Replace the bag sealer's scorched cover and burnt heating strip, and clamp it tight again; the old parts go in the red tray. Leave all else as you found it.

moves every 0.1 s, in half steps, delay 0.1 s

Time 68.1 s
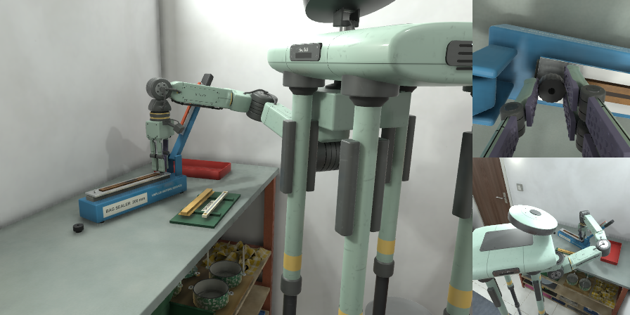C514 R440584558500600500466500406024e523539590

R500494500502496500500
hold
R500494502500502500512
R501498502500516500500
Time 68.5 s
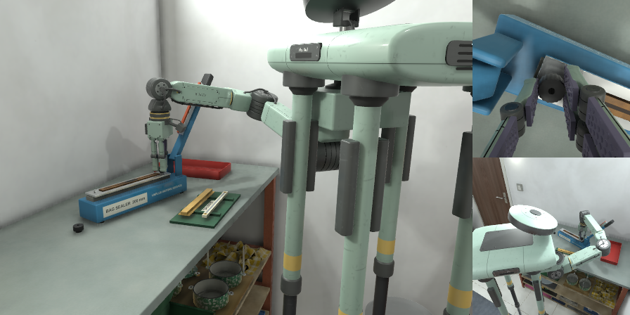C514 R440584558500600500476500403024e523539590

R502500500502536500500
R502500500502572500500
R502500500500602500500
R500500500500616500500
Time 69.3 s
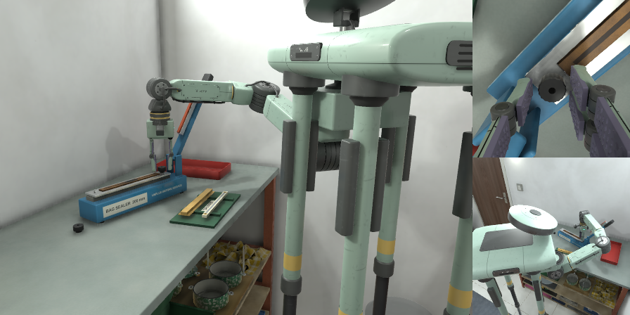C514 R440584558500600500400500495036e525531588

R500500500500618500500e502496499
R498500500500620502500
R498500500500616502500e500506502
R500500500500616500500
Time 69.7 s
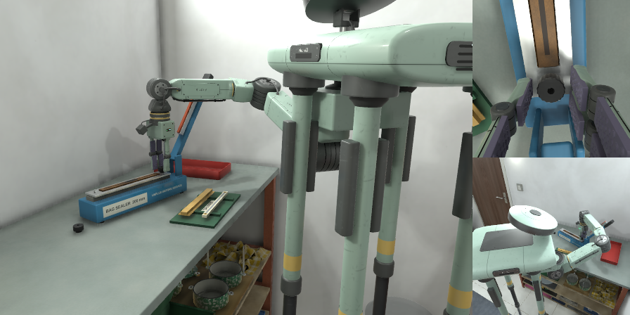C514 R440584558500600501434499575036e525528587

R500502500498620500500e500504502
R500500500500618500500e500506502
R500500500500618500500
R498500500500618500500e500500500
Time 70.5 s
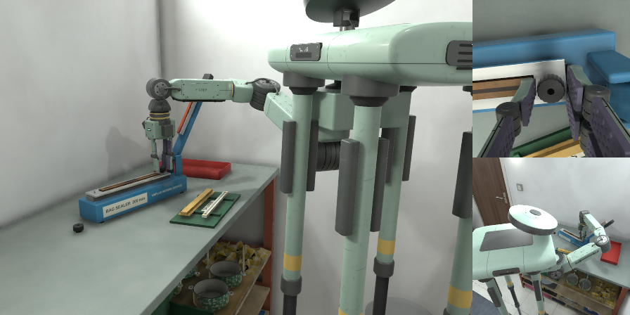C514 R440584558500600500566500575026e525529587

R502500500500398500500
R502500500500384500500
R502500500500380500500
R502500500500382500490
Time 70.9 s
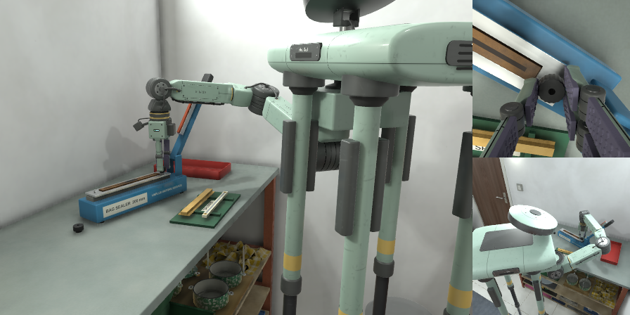C514 R440584558500600500497500600024e524533589

R502500500500382500500
R501500502500382500500
R501500502502382500500
R501500502502384500500e500498500
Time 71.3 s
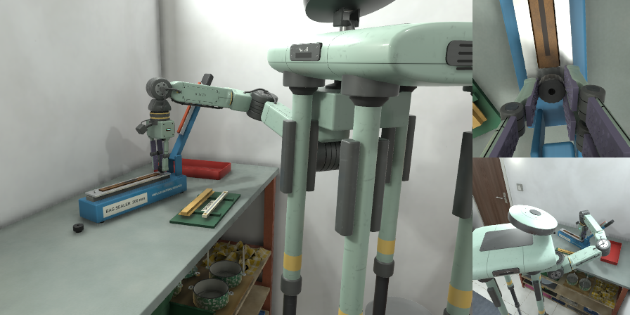C514 R440584558500600500421500561024e523539590

R501500502500382500500
R501500502502382500500
R500500502502384500500e500494498
R500500502500384500500e505484497
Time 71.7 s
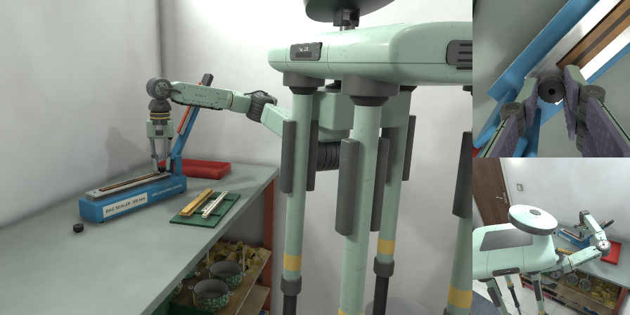C514 R440584558500600500403500476024e523540590

R500500502500382500500
R500500502502382500500
R500500502502392500512e504496501
R500500502500444500500e507478498
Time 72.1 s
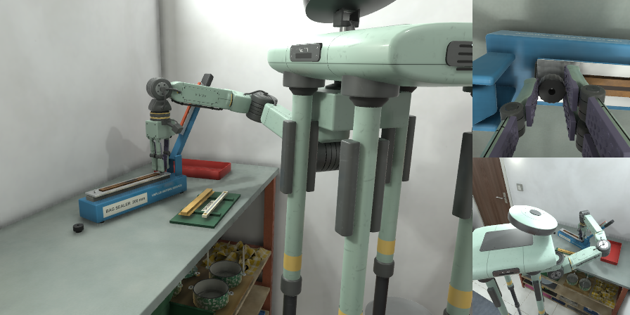C514 R440584558500600500456500410024e523540590

R500500500500510500500
R500500500500566500500
R500500500500600500500
R500500500500616500500
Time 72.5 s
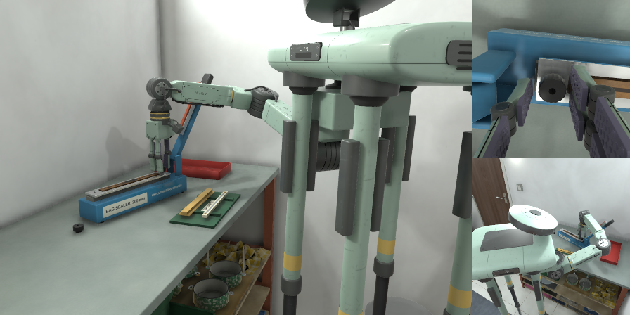C514 R440584558500600500440500420036e524536589

R500500500500618500500
R500500500500620500500
R500500498500620500500
R500500500500616502500e502492499
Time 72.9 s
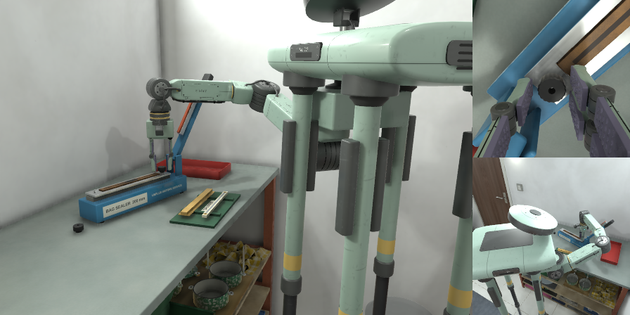C514 R440584558500600500400500497036e525531588

R500500500500616502500
R500500500500618500500e504500501
R500498498500618500500e498506501
R500500500500616500500
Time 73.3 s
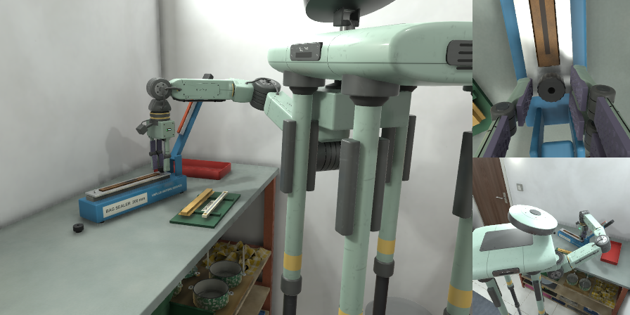C514 R440584558500600500434500575036e525529587

R500500500500620502500e500506502
R498500500500620502500
R498500500498618500500e498502500
R500498500500616500500e498504501
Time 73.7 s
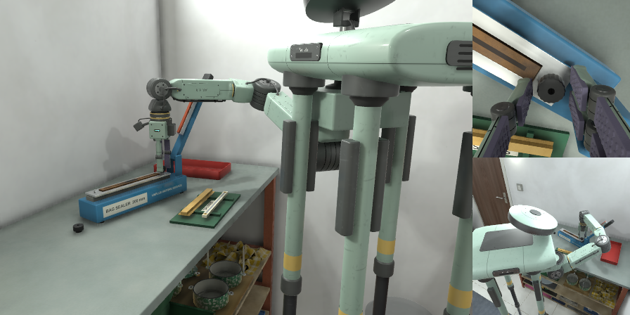C514 R440584558500600500517500599036e525529587

R500500500500606500481
R500502500500552500500
R500500500500488500500
R500500500500434500500
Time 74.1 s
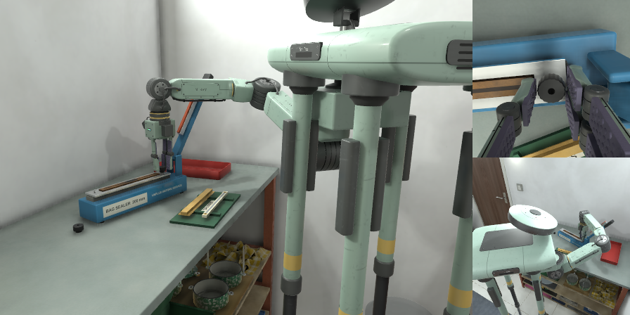C514 R440584558500600500566500575025e525528587

R500500500500398500500
R500500500500386500500
R500500500500380500500
R500500500500382500490
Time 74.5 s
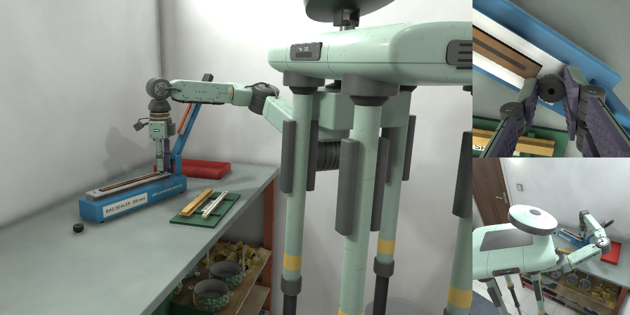C514 R440584558500600500497500600024e524533589

R502500500500384500500
R502500500500382500500
R502500500500382500500
R500500500500382500500e498512501
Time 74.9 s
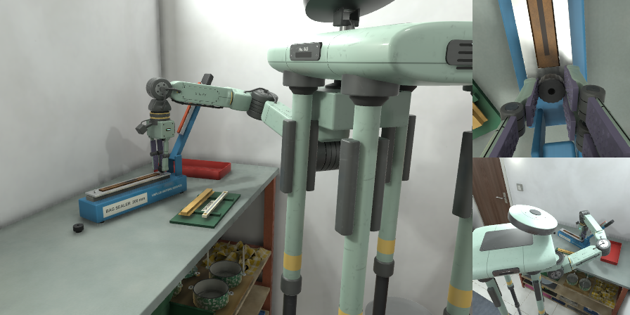C514 R440584558500600500420500560024e523538590

R500500500500384500500e499494498
R500500502500384500500
R501500502502382500500
R501500502502380500500e500492498
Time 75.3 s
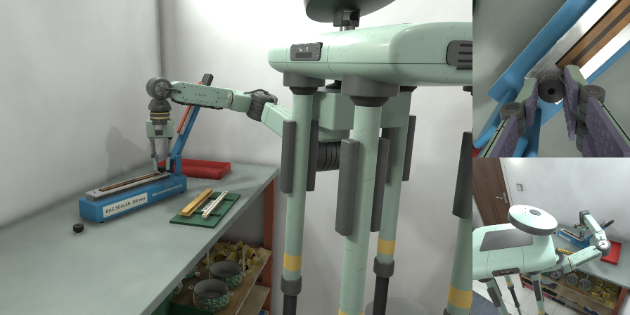C514 R440584558500600500403500477024e523539590

R500498502500382500500
R500496502500382500500
R500494502502388500500
R500494502502430500500
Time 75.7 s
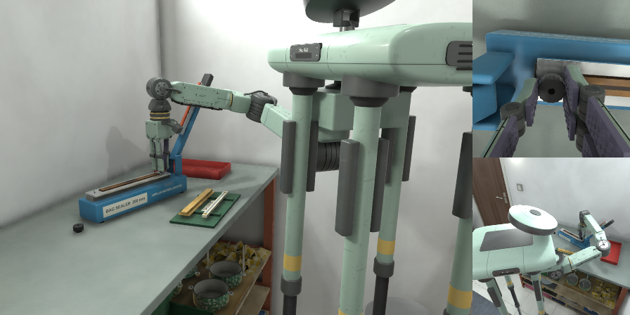C514 R440584558500600500457500410024e523541590

hold
hold
R500494502500500500500
hold
hold
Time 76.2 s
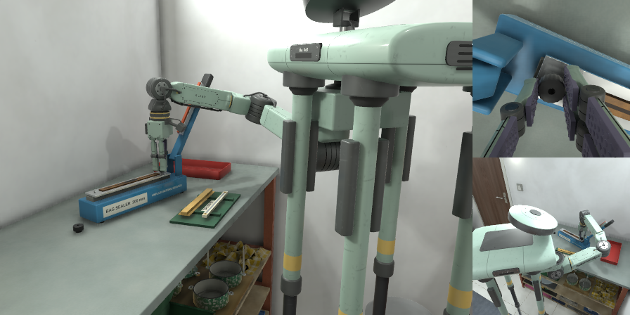C514 R440584558500600500476500403024e522542590

R500496500502518500512
R502498500502538500500
R500500500500568500500
R500502500498594500500
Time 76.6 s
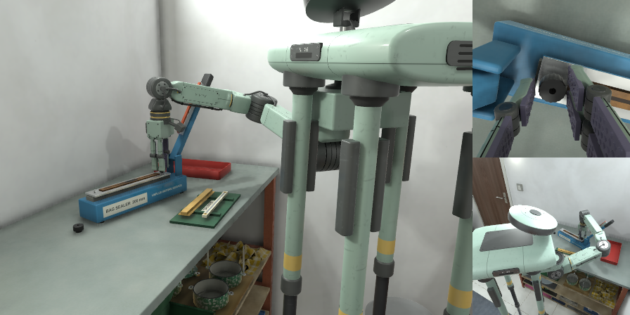C514 R440583558500600500458500409035e522541590

R500502500500606500500
R500500500500608500500
R500500498500608500500
R500500500500608502500
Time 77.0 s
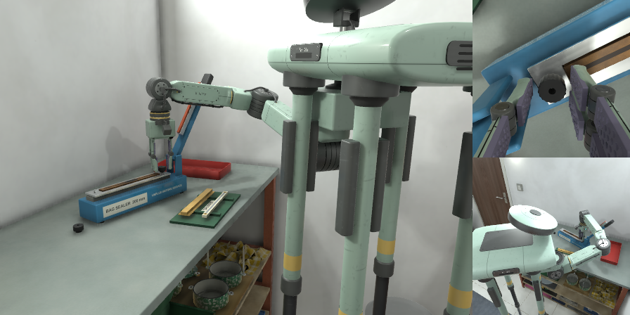C514 R440584558500600500406500466036e523537589

R500500500500604502500
R500500500500606500500
R500500500500608500500
R500500500498608500500
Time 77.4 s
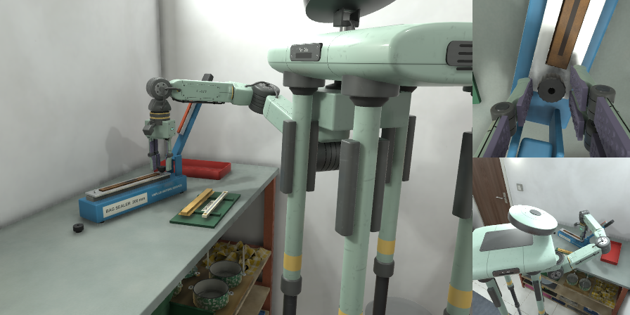C514 R440584558500600501410500544036e524532588

R500498500500608502500e502492499
R500500500500594502481
R500500500500544500500
R500500500500488500500
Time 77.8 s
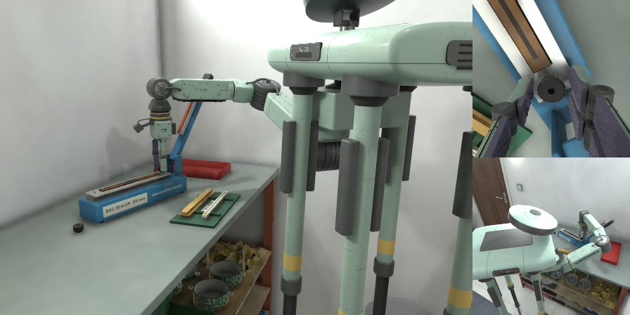C514 R440584558500600500462500592032e525529588

R500500500500438500500
R500500500500406500500
R500500500500396500500
R500500500500394500500
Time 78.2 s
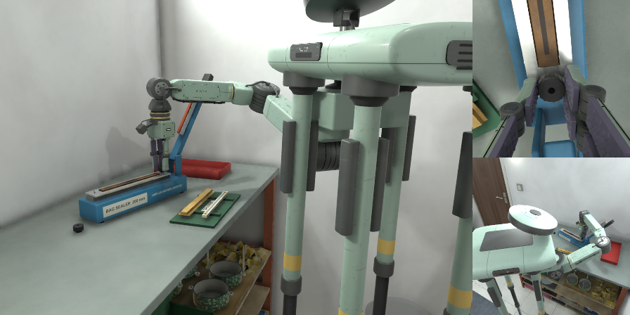C514 R440584558500600500422500562024e525532588

R500500500500392500490
R500500500500394500500
R500500500500394500500
R500500500500392500500
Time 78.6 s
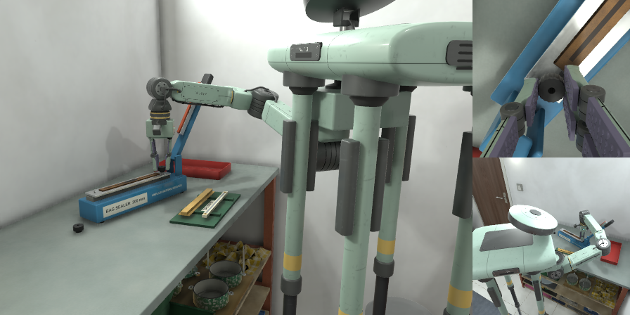C514 R440584558499600500401499487024e524537590

R500500500500394498500e496504499
R500500500500392498500e500494498
R502500500500394500500
R502500500502402500512
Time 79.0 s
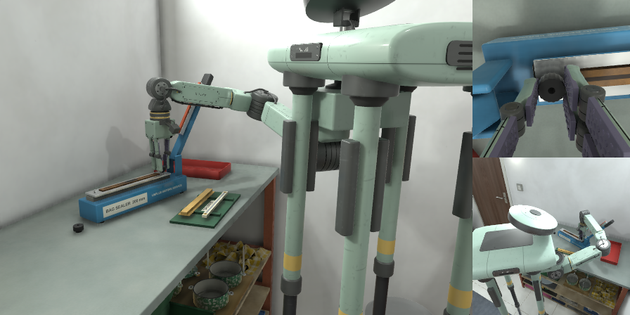C514 R440583558500600500442500419024e523539590

R502500500502454500500
R500500498500512500500
R500500500500562500500
R500500500500594500500
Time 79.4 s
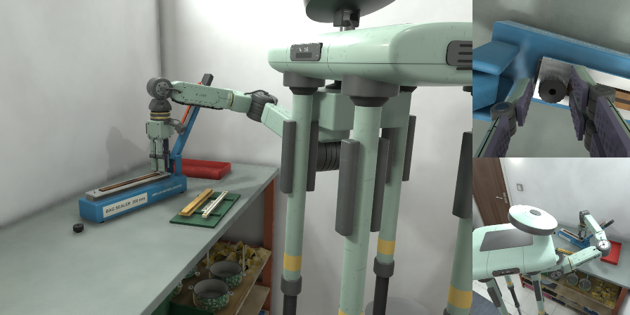C514 R440583558499600500458500409036e523540590

R500500500500606500500
R500500500498606500500
R500500500498606500500
R500500500500606500500
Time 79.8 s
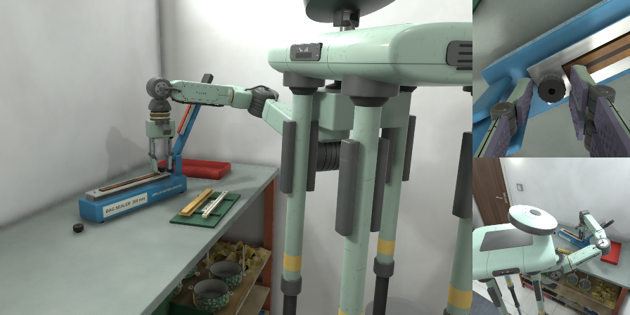C514 R440584558500600500406500466036e524536589

R500498500500606500500
R500498500500608500500
R500500500500606500500
R500500498500608502500e502494499
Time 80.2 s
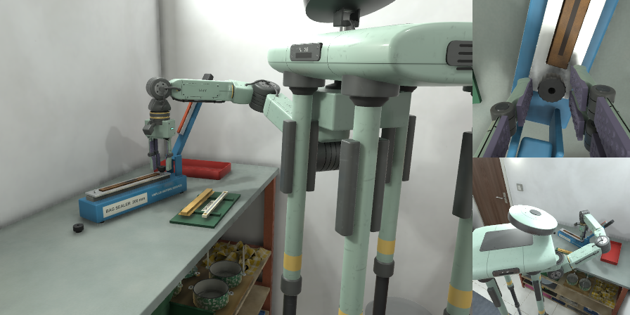C514 R440583558500600500410500544036e525530588

R500500500500606502500
R500500500500596500481e503488497
R500500500500546500500
R500500500500488500500
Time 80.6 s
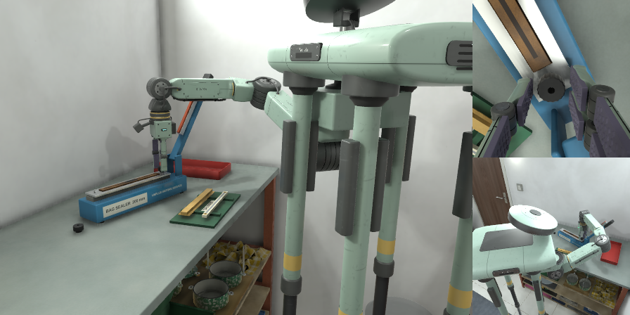C514 R440583558500600500462500592033e525528587

R500500500500438500500
R500500500500408500500
R500500500500396500500
R500500500500392500500
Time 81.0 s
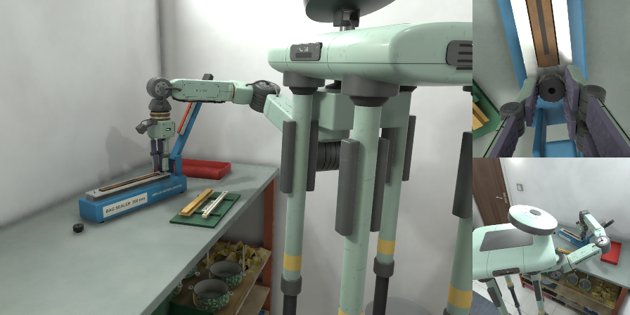C514 R440583558500600500422500563024e525531588

R500500500500392500490
R500500500500392500500
R500500500500394500500
R500500500500392500500
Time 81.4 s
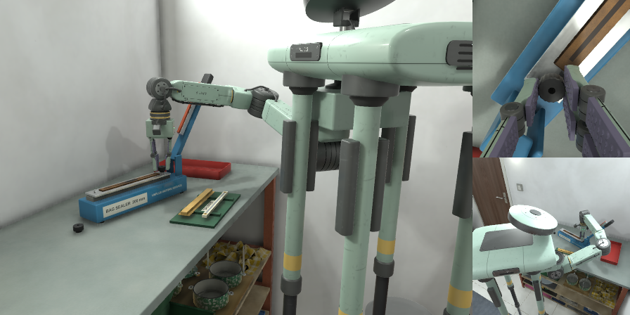C514 R440583558500600500401500487024e524536589

R500500500500392500500
R500500500500394500500e498502500
R500496500500394500500e502490499
R500494500502400500500
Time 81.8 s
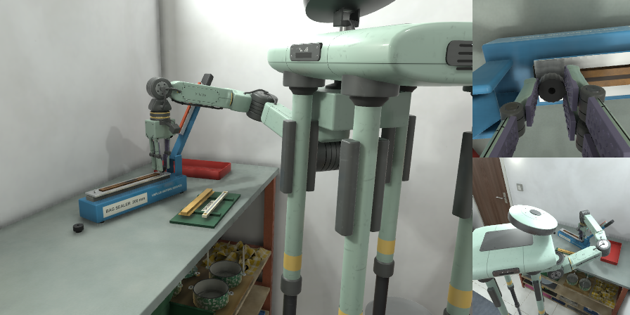C514 R440583558500600500441500419024e523539590

R500496500500436500500
hold
hold
hold
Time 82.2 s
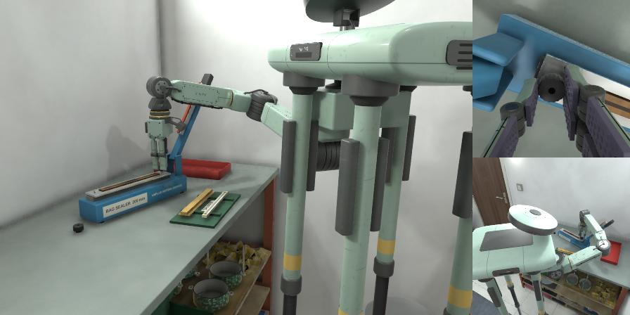C514 R440583558500600500476499403024e523539590

R500480498
R504464491502504500500
R519470466502526500500
R532486438500552500500
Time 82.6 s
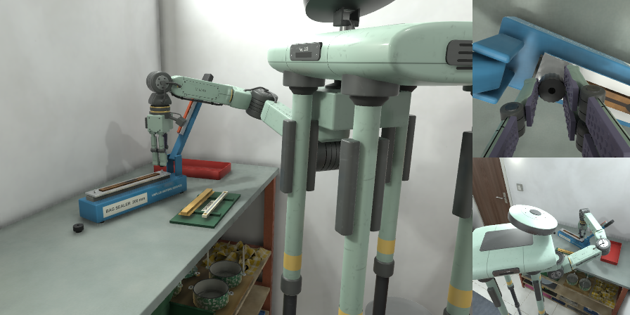C514 R441578556499600500472500404024e523537589

R538500423498570500500
R541512420498578500500
R536538431498574500500
R528562447498566500500
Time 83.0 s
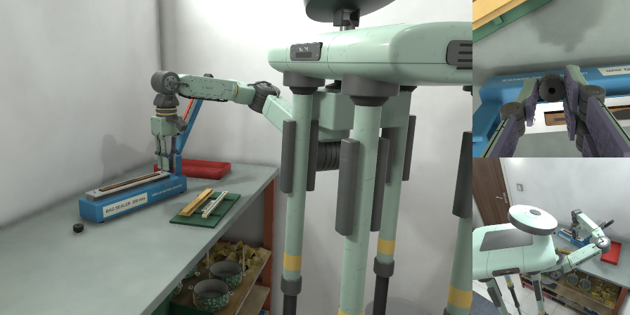C514 R449579540499600501428500431024e524532588

R514582470498552500500
R505586487498540500500
R502572499498528500500e499520506
R502552500500518500500e499512504
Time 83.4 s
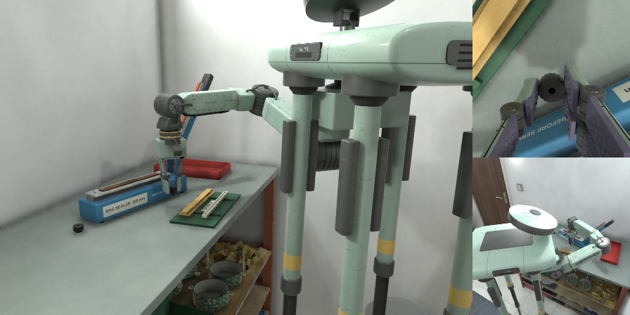C514 R452596534500600500408500461024e524534589

R500536500e498510501
R500526500500502500516
R500514500
R500504500
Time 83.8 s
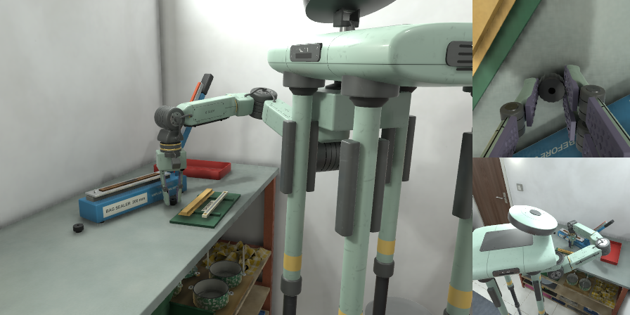C514 R452604534500600500406500466025e523537589

hold
hold
hold
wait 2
R500478500500502500500
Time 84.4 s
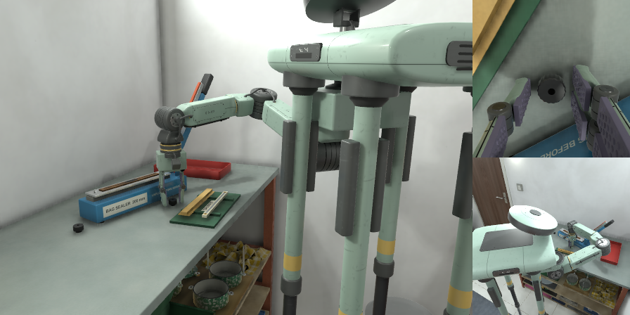C514 R452604534500600500406500466040e523537589

R500454500500508500500
R500428500500520500500
R496414499500530500522
R480410499500538500500e487480486
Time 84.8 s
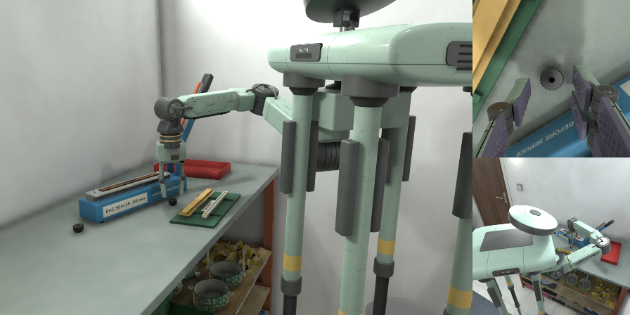C514 R452594534500600500404500474040e524532588

R459414498500548500500e468484478
R431442495500562500500e450476463
R411468494500574500500
R403488492500572500500
